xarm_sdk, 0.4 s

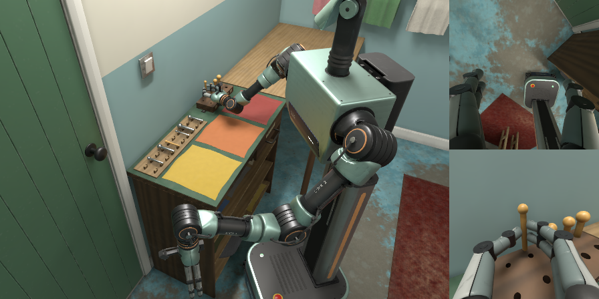R 288 -785 894, 42 -90 -5, -91 -42 -1, 4, tips 0 -11 145, 12 10 146, -12 10 147. L 545 237 894, 0 0 -100, 0 -100 0, 126, tips 0 75 145, 12 -74 147, -12 -74 147. Base. Camera 581 764 1828, -19 -73 -66, -97 24 1
right.set_servo_cartesian([287.7, -785.1, 893.5, -172.0, -87.4, -73.0])
right.set_gripper_position(26)
right.move_thumb(0.0, -10.9, 144.7)
right.move_index(11.5, 10.2, 146.4)
right.move_middle(-11.5, 10.0, 146.6)
left.set_servo_cartesian([545.1, 236.6, 894.2, -179.9, 0.0, 0.0])
left.set_gripper_position(850)
left.move_thumb(0.0, 75.2, 145.4)
left.move_index(11.5, -74.1, 146.5)
left.move_middle(-11.5, -74.1, 146.5)
base.move(0.0, 0.0, 0.0)

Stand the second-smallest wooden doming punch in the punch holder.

right.set_servo_cartesian([280.9, -791.4, 881.9, -183.5, -87.4, -63.4])
right.set_gripper_position(0)
right.move_thumb(0.0, 8.0, 135.4)
right.move_index(11.5, -5.3, 138.9)
right.move_middle(-11.5, -6.5, 138.3)
left.set_servo_cartesian([545.0, 236.7, 894.2, -179.9, -0.1, 0.0])
base.move(0.0, 0.1, 0.0)
